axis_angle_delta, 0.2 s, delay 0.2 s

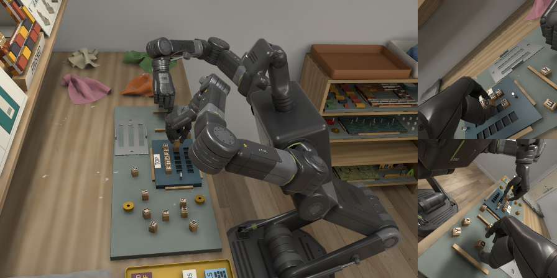R 441 -274 62, 0 0 -100, -10 99 1, 19, tips 15 23 124, 15 71 125, 7 43 74, -10 40 66, -22 39 60. L 434 -37 91, 0 1 -100, -100 3 0, 4, tips 16 -34 124, 16 -62 125, 7 -45 63, -10 -42 56, -22 -42 51. Base. Camera 592 1049 894, -19 -79 -58, -98 18 8

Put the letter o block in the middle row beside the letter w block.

right position: 0.0 0.1 0.0; thumb: 0.0 0.0 0.0; index: 0.0 0.0 0.0; middle: 0.0 0.0 0.0; ring: 0.0 0.0 -0.1; little: 0.0 0.0 0.0
left position: 0.1 -0.4 -3.2; rotation: -0.52 -0.02 0.86 1.0; gripper: 0.0; thumb: 0.1 -1.2 -0.3; index: 0.2 1.1 -0.3; middle: 0.0 0.0 0.0; ring: 0.0 0.0 0.0; little: 0.1 0.1 0.1
base: 0.0 0.0 0.0
